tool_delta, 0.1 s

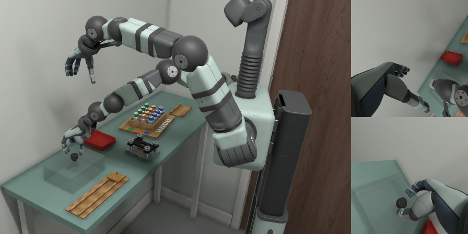R -323 709 1074, 1 100 0, -97 1 24, 40, tips 12 13 104, 20 66 105, 6 66 105, -9 33 55. L -270 404 1053, 1 100 0, 78 0 -63, 81, tips 13 10 103, 18 -89 104, 3 -89 105, -11 -90 102. Base. Camera 825, 3 45 89, 100 -8 0

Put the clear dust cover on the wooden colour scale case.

R498501500t500500500i500500500m500501500r500500500 L501500500 B500500500
